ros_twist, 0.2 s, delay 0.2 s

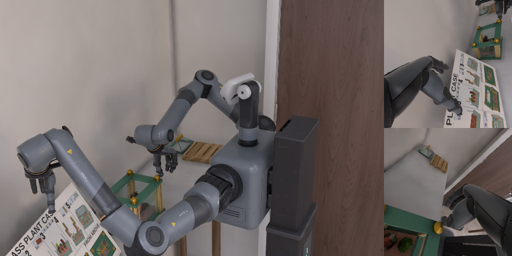R 398 -28 174, 0 0 -100, -14 -99 0, 29, tips 17 27 123, 26 73 125, 6 73 125, -13 40 66. L 449 500 334, 1 -1 -100, -76 64 -1, 96, tips 17 13 122, 29 -106 123, 6 -107 125, -18 -107 121. Camera -452 1289 1015, 44 -81 -39, -88 -47 -3

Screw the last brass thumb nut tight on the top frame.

right_twist: {linear: {x: 0.013, y: 0.044, z: -0.001}, angular: {x: 0.00, y: 0.00, z: 0.00}}
right_gripper: {position: 0.038}
right_thumb: {thumb_x: -0.002, thumb_y: -0.015, thumb_z: 0.002}
right_index: {index_x: 0.000, index_y: 0.000, index_z: 0.000}
right_middle: {middle_x: 0.000, middle_y: 0.000, middle_z: 0.000}
right_ring: {ring_x: 0.000, ring_y: 0.000, ring_z: 0.000}
left_twist: {linear: {x: 0.001, y: -0.002, z: 0.000}, angular: {x: 0.00, y: 0.00, z: -0.01}}
left_gripper: {position: 0.096}
left_thumb: {thumb_x: 0.000, thumb_y: 0.000, thumb_z: 0.000}
left_index: {index_x: 0.000, index_y: 0.000, index_z: 0.000}
left_middle: {middle_x: 0.000, middle_y: 0.000, middle_z: 0.000}
left_ring: {ring_x: 0.000, ring_y: 0.000, ring_z: 0.000}
